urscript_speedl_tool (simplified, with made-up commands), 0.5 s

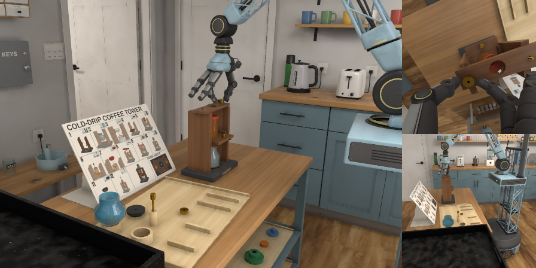R 84 258 1462, -2 100 -1, -81 -2 -59, 38, tips 0 -31 176, 30 122 159, 0 29 179, -30 125 157. Camera 1358, 0 28 96, 100 -1 0

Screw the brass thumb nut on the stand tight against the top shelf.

speedl(in_tool([0.001, 0.000, 0.000, 0.00, 0.03, -1.71]), a=5)
rq_move(193)
set_thumb([0.000, 0.000, 0.000])
set_index([0.000, 0.000, 0.000])
set_middle([0.000, 0.000, 0.000])
set_ring([0.000, 0.000, 0.000])
